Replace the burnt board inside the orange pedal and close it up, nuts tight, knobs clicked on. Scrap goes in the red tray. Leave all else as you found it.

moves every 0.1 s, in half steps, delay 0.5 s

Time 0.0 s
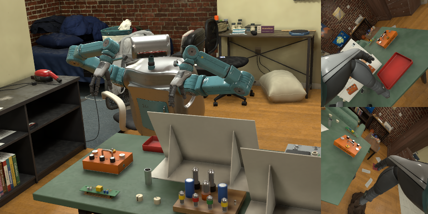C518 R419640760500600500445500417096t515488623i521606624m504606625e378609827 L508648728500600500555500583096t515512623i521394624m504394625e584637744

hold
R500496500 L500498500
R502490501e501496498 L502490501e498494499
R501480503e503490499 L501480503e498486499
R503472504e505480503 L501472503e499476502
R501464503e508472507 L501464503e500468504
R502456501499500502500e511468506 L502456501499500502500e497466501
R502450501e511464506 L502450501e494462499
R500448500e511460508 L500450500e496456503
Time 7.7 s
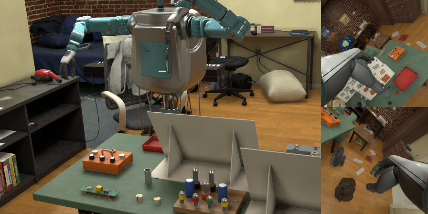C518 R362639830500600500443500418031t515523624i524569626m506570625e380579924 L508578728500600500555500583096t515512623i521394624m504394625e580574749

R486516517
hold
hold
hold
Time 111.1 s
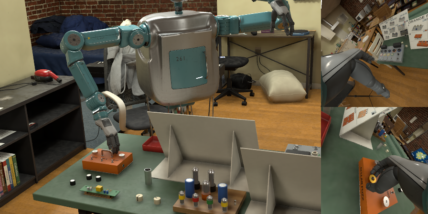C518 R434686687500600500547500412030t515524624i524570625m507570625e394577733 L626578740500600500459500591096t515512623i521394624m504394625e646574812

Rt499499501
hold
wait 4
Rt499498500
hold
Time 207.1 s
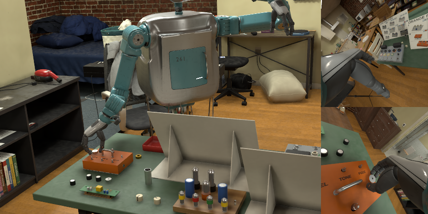C518 R415686685500600500401500485029t515525624i524569625m506569625e437651761 L626578740500600500459500591096t515512623i521394624m504394625e646574811

R498500499500496500500t500503500i500496500m500496500
R500500500500496500500t500500501i500496500
R500500500500488500500t500498500i500496500m500496500
R500500500500452500500t500502500i500499500m500501500e457486541
R499500502500418500500t500507498i499498499m500499499
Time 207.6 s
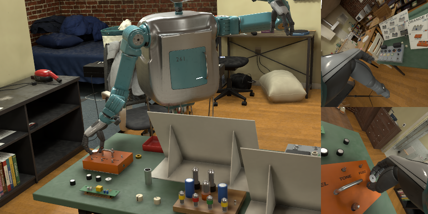C518 R415686685500600500401500483022t515528624i524565625m506565625e437651762 L626578740500600500459500591096t515512623i521394624m504394625e646574812

R501500503500402500500t501512497i499496498m500497498
R501500503498398499500e403438566
R502500501499396497500i499492498m500496499
R502500501501396498500t500509498
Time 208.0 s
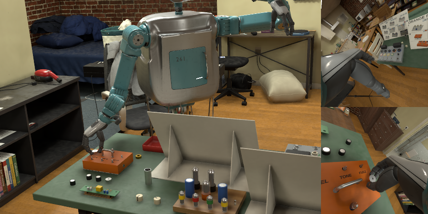C518 R415686685500600500405500467020t515527624i524563626m506563625e433649766 L626578740500600500459500591096t515512623i521394624m504394625e646574811

R499500502501396498500
R501500503499400497500i499493498
R501500503499416497500t500508498
R501500503501432498500
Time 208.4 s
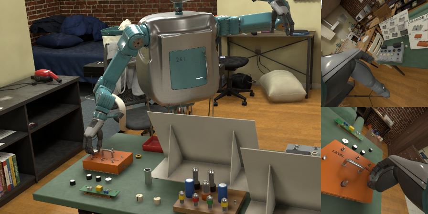C518 R415686685499600501453500412017t516531624i524564625m506562624e413637779 L626578740500600500459500591096t515512623i521394624m504394625e646574811

R499502502500438500500e473440449
R497502501500438500500e498494470
R499500502500434500500
R499500502501430498500
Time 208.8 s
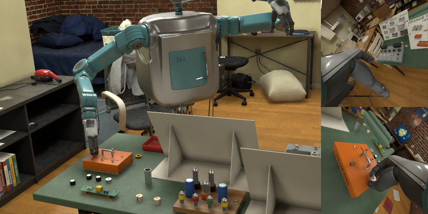C518 R415686685500600500515500401016t515532624i524563625m506563625e397618777 L626578740500600500459500591096t515512623i521394624m504394625e646574811

R499502502501418498500
R499502502500406500500
R499500502500398500500
R499500502502396501500
